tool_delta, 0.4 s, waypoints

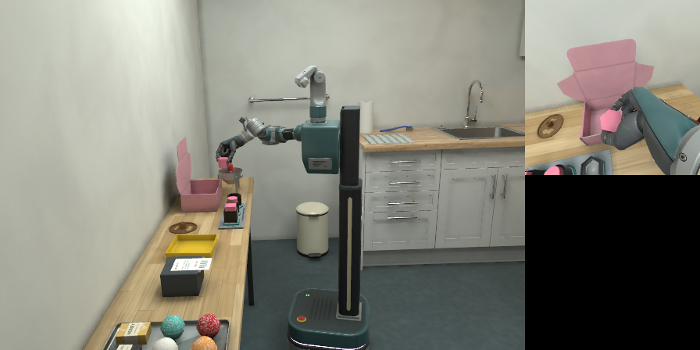R -204 464 1964, -31 74 -60, -89 -1 45, 25, tips 15 18 124, 15 71 125, 7 45 63, -10 42 56, -22 41 51. Base. Camera 1501, -1 27 96, 100 4 0

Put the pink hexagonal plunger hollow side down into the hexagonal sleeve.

R513428557497499504485t501518497i502483496m500500500r500500500l501500501 B500500500
